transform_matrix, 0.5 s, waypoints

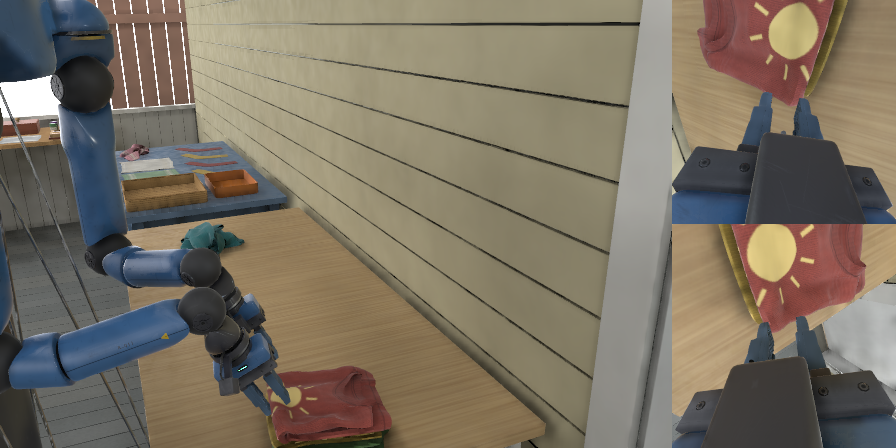R 460 -116 122, 45 17 -88, 87 16 47, 28. L 427 25 123, 47 2 -88, -86 -20 -47, 28. Base. Camera 579 -1005 753, 0 95 -33, 100 -1 -3
right matrix: -0.221 0.867 0.447 0.460 0.973 0.163 0.165 -0.116 0.070 0.471 -0.879 0.122; gripper: 0.028
left matrix: 0.187 -0.862 0.471 0.427 -0.980 -0.200 0.024 0.025 0.074 -0.466 -0.882 0.123; gripper: 0.028
base: 0.000 0.000 0.000

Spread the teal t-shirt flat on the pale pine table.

right matrix: -0.210 0.959 0.190 0.520 0.975 0.190 0.117 -0.107 0.076 0.210 -0.975 0.202
left matrix: 0.204 -0.955 0.215 0.488 -0.976 -0.214 -0.026 0.042 0.071 -0.204 -0.976 0.202
